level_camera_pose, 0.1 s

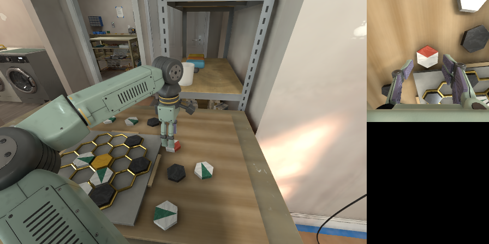R -46 363 430, 0 100 0, -22 0 -98, 68. Base. Head 8 35. Camera 431, 0 57 82, 100 0 0
R489591358500600500478500402068 B500500500 E500500

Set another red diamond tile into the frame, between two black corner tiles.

R489591358500600501477501403068
